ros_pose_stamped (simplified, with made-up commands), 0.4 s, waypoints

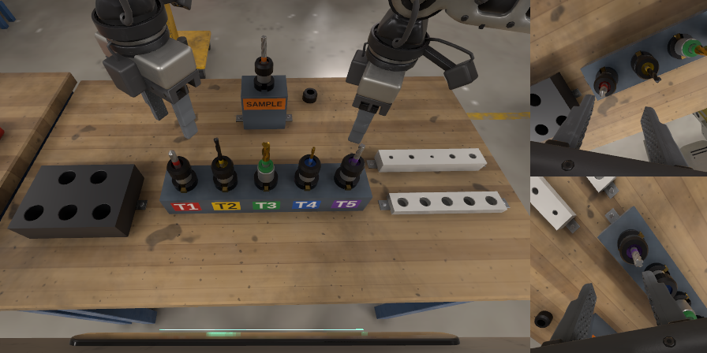R 425 -164 194, 0 1 -100, -91 42 0, 53. L 390 134 238, 0 0 -100, -59 -81 0, 53. Base. Head 0 57. Camera 110 0 515, 54 0 -84, 0 -100 0
right_pose: {position: {x: 0.4250, y: -0.1636, z: 0.1935}, orientation: {x: -0.538, y: 0.843, z: 0.003, w: 0.002}}
right_gripper: {position: 0.0531}
left_pose: {position: {x: 0.3895, y: 0.1344, z: 0.2380}, orientation: {x: 0.951, y: -0.310, z: 0.002, w: 0.002}}
left_gripper: {position: 0.0531}
base: {forward: 0.0000, left: 0.0000, turn_left: 0.000}
head: {pan: -0.002, tilt: 0.999}

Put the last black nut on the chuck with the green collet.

right_pose: {position: {x: 0.4588, y: -0.1588, z: 0.1920}, orientation: {x: -0.659, y: 0.752, z: 0.003, w: 0.001}}
left_pose: {position: {x: 0.3877, y: 0.2174, z: 0.2631}, orientation: {x: 0.984, y: -0.180, z: -0.001, w: 0.000}}
base: {forward: -0.0002, left: 0.0000, turn_left: 0.000}
head: {pan: -0.001, tilt: 0.997}
